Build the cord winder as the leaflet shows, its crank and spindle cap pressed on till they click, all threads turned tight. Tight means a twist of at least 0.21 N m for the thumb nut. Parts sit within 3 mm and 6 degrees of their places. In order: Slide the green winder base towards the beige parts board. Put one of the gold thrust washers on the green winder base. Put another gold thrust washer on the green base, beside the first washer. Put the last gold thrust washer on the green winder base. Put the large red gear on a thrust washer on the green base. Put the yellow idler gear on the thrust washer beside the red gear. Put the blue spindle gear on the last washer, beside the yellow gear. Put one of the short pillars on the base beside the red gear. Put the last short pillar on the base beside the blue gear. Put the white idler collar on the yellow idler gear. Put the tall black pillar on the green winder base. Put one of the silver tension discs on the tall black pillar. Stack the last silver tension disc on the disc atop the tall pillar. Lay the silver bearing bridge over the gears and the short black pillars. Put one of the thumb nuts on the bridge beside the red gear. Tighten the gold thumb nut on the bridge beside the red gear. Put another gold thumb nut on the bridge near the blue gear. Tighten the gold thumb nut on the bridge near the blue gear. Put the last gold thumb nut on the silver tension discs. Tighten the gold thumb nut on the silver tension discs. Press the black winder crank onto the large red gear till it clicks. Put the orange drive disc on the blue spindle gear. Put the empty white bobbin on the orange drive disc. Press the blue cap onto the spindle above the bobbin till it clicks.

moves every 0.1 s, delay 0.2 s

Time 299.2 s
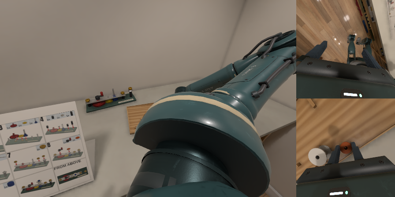C534 R543619372506595530598500481036e582516322 L407542193500600500542500591110e440498127 E434534

R495470502
R487467506
R472473515
R458481522e487511530
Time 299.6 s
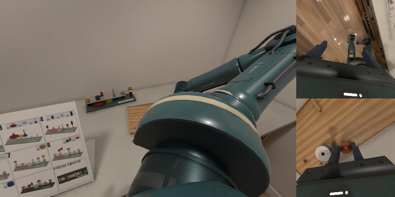C534 R541609373506595530598500480036e582511318 L407541193500600500542500591110e440498127 E434534

R449488526e481520541
R445490529e475523545
R444491529e472527544
R444491529
